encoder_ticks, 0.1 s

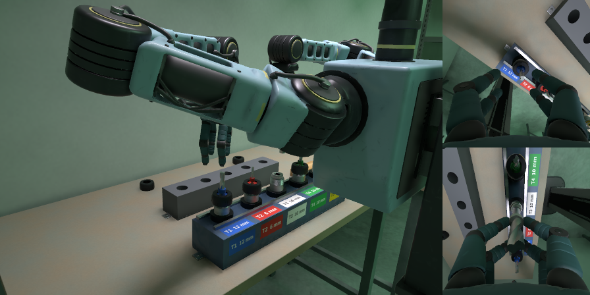R joints 104 31 -86 122 106 -93 -88, 334 -51 258, 0 0 -100, -100 0 0, 17, tips 19 -16 131, 19 17 131, -19 5 127, -19 -6 127. L joints 122 58 -106 134 -70 87 22, 334 171 248, 0 0 -100, 63 -77 0, 48, tips 19 32 131, 19 -32 131, -19 -32 131, -19 32 131. Torso joints 704. Base. Camera -195 632 490, 71 -64 -31, -66 -75 2
3228,2404,1072,3435,3253,985,1043,17,19,-16,131,19,17,131,-19,5,127,-19,-6,127,3442,2705,837,3569,1253,3036,2303,48,19,32,131,19,-32,131,-19,-32,131,-19,32,131,704,0,0,2048

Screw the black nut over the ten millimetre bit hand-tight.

3205,2399,1048,3445,3217,1006,1052,2,19,-1,125,21,-8,119,-19,-7,120,-19,7,120,3442,2705,837,3569,1253,3036,2302,48,19,32,131,19,-32,132,-19,-33,131,-19,32,131,704,0,0,2048
